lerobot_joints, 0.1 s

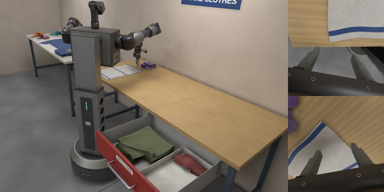R joints 102 25 -118 99 -66 8 49, 529 -212 271, -1 0 -100, -91 -41 1, 71. L joints 100 29 -115 137 -70 -8 145, 365 209 267, 0 1 -100, -77 -64 0, 76. Torso joints 767. Base. Camera -1560 -824 968, 87 22 -44, 26 -96 4
{"right_j1.pos": 102.1, "right_j2.pos": 25.3, "right_j3.pos": -118.5, "right_j4.pos": 99.4, "right_j5.pos": -65.7, "right_j6.pos": 7.5, "right_j7.pos": 48.8, "right_grip.pos": 64, "left_j1.pos": 100.3, "left_j2.pos": 29.0, "left_j3.pos": -115.2, "left_j4.pos": 137.1, "left_j5.pos": -69.9, "left_j6.pos": -8.1, "left_j7.pos": 144.7, "left_grip.pos": 69, "t1.pos": 767.5, "forward.pos": 0.0, "left.pos": 0.0, "turn_left.pos": 0.0}

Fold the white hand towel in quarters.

{"right_j1.pos": 101.0, "right_j2.pos": 20.9, "right_j3.pos": -119.5, "right_j4.pos": 91.6, "right_j5.pos": -64.0, "right_j6.pos": 9.7, "right_j7.pos": 38.6, "right_grip.pos": 64, "left_j1.pos": 99.2, "left_j2.pos": 23.2, "left_j3.pos": -115.0, "left_j4.pos": 136.7, "left_j5.pos": -68.9, "left_j6.pos": -9.3, "left_j7.pos": 150.3, "left_grip.pos": 69, "t1.pos": 767.8, "forward.pos": 0.2, "left.pos": 0.0, "turn_left.pos": 0.0}
